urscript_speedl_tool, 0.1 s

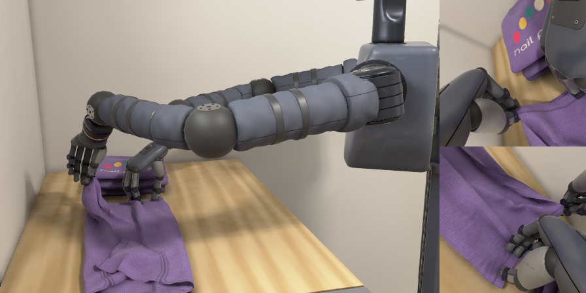R -186 408 1181, 0 100 0, -85 0 -53, 23, tips 15 28 125, 21 65 126, 4 66 125, -13 66 121, -28 68 109. L -319 351 1157, -28 96 -4, 30 5 -95, 0, tips 13 -44 124, 21 -49 125, 4 -47 125, -13 -47 122, -28 -49 109. Base. Camera 1226, 0 23 97, 100 2 0

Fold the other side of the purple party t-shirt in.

speedl(in_tool([0.000, 0.001, -0.029, 0.00, 0.00, 0.00]), a=5) # right
rq_move(193) # right
set_thumb([0.000, 0.000, 0.000]) # right
set_index([0.000, 0.000, 0.000]) # right
set_middle([0.000, 0.000, 0.000]) # right
set_ring([0.000, 0.000, 0.000]) # right
set_little([0.000, 0.000, 0.000]) # right
speedl(in_tool([0.020, -0.003, -0.004, 0.00, 0.00, 0.00]), a=5) # left
rq_move(255) # left
set_thumb([0.000, 0.000, 0.000]) # left
set_index([0.000, 0.000, 0.000]) # left
set_middle([0.000, 0.000, 0.000]) # left
set_ring([0.000, 0.000, 0.000]) # left
set_little([0.000, 0.000, 0.000]) # left
set_base([0.000, 0.000, 0.00])
